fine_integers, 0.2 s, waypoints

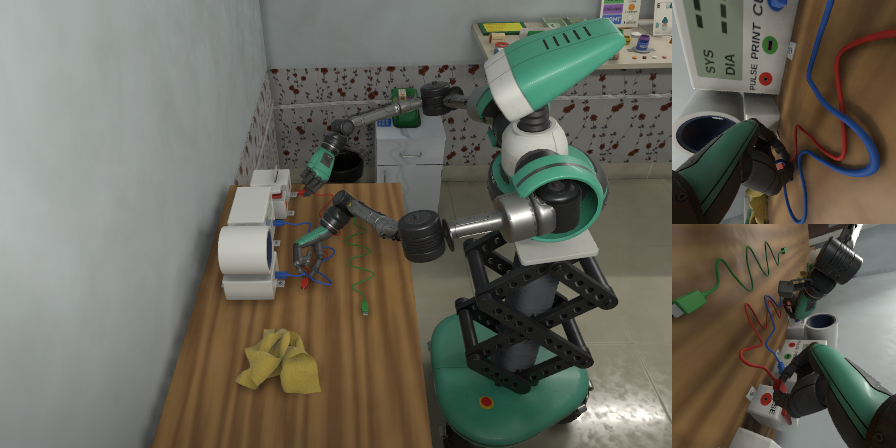R 639 -205 89, 64 0 -77, 1 100 0, 4, tips 15 33 124, 15 61 125, 7 45 63, -10 43 56, -22 42 51. L 626 84 13, 4 65 -76, -100 7 0, 0, tips 16 -37 121, 17 -56 122, 7 -44 71, -10 -40 63, -21 -39 57. Base. Camera 492 1190 1074, 3 -78 -62, -100 -2 -4
63938,-20468,8914,89,24440,3,447,1488,3323,12427,1548,6087,12514,691,4454,6278,-1043,4257,5591,-2180,4158,5094,62604,8385,1260,-17443,18635,6392,0,1628,-3733,12132,1698,-5632,12166,675,-4400,7123,-1005,-4004,6348,-2105,-3901,5698,0,0,0

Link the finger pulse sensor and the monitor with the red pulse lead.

63955,-20445,8906,89,24444,6,0,1571,4143,12203,1652,5365,12299,687,4440,6331,-1063,4291,5576,-2097,4072,5154,62481,7185,1416,-16804,19091,6161,1828,1528,-2233,12432,1498,-7032,12566,575,-4400,7324,-1005,-4004,6548,-2114,-3897,5917,-9,-11,-3
